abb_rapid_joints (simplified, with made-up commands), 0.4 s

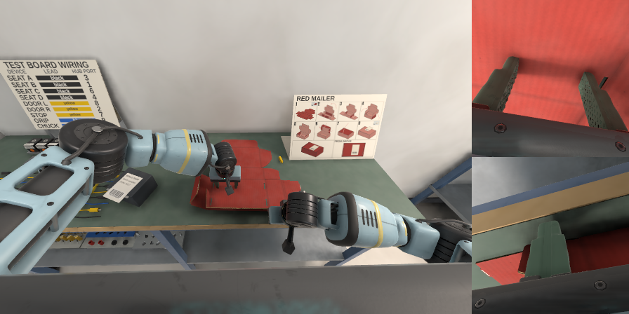R joints 53 43 -75 126 35 -89 79, 354 -161 25, 32 1 -95, 4 100 2, 0. L joints 96 6 -120 74 -95 56 -110, 509 27 16, 17 -1 -99, 4 100 0, 65. Torso joints 511. Base. Head -1 45. Camera 99 -2 589, 71 -2 -70, -2 -100 0
T_ROB_R: MoveAbsJ [52.8,42.9,-75.0,125.9,34.6,-89.3,79.0], v10, fine, tool0;
T_ROB_R: g_MoveTo 0.0;
T_ROB_L: MoveAbsJ [96.2,6.2,-120.1,73.8,-94.5,56.3,-110.0], v10, fine, tool0;
T_ROB_L: g_MoveTo 64.8;
Set_torso [510.7];
Set_base [0.0,0.0,0.0];
Set_head [-1.3,44.9];

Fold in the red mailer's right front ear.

T_ROB_R: MoveAbsJ [55.5,46.0,-70.0,114.7,47.3,-74.1,68.3], v150, fine, tool0;
T_ROB_L: MoveAbsJ [94.7,6.0,-120.7,72.6,-95.3,54.6,-110.2], v40, fine, tool0;
T_ROB_L: g_MoveTo 60.4;
Set_torso [508.9];
Set_base [0.1,0.0,0.0];
Set_head [-1.4,44.9];
